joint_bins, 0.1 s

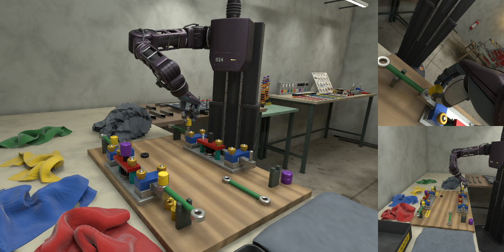R joints 83 31 -110 93 122 -69 -101, 386 -56 121, 0 0 -100, -87 50 0, 14, tips 12 24 104, 20 51 106, 5 51 105, -8 35 47, -18 35 43. Torso joints 738. Base. Camera 1180 297 319, -89 -39 -25, -41 91 3

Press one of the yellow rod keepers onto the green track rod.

128 128 128 128 128 128 128 0 128 128 128 128 128 128 128 128 128 128 128 128 128 128 128 128 128 128 128
